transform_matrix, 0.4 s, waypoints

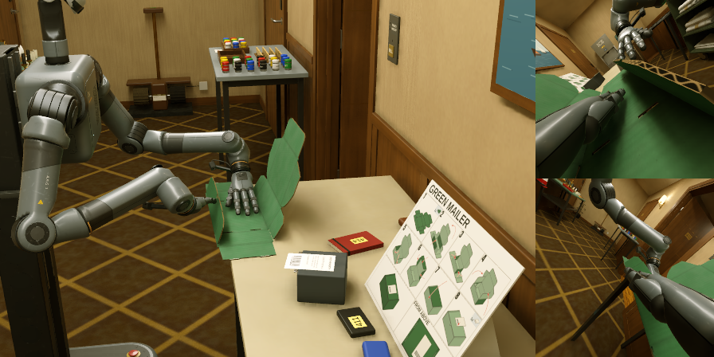R 376 -93 811, 9 23 -97, 34 91 25, 28, tips 58 103 74, 33 143 97, 6 153 101, -22 147 93. L 530 83 765, 2 -25 -97, -2 97 -25, 28, tips 58 -103 74, 33 -143 97, 6 -154 100, -22 -144 98. Base. Camera 376 -1781 1605, 12 93 -36, 99 -14 -2
right matrix: -0.936 0.340 0.092 0.376 0.352 0.908 0.227 -0.093 -0.006 0.245 -0.969 0.811; gripper: 0.028; thumb: 0.058 0.103 0.074; index: 0.033 0.143 0.097; middle: 0.006 0.153 0.101; ring: -0.022 0.147 0.093
left matrix: -0.999 -0.024 0.021 0.530 -0.029 0.968 -0.250 0.083 -0.015 -0.250 -0.968 0.765; gripper: 0.028; thumb: 0.058 -0.103 0.074; index: 0.033 -0.143 0.097; middle: 0.006 -0.154 0.100; ring: -0.022 -0.144 0.098
base: 0.000 0.000 0.000

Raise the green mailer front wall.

right matrix: -0.936 0.345 0.072 0.335 0.352 0.915 0.197 -0.095 0.002 0.210 -0.978 0.810; thumb: 0.059 0.103 0.074; index: 0.033 0.142 0.097; middle: 0.006 0.152 0.101; ring: -0.022 0.147 0.094
left matrix: -1.000 -0.022 0.007 0.528 -0.023 0.980 -0.197 0.088 -0.003 -0.197 -0.980 0.754; gripper: 0.014; thumb: 0.059 -0.103 0.074; index: 0.032 -0.136 0.103; middle: 0.006 -0.143 0.111; ring: -0.022 -0.139 0.102
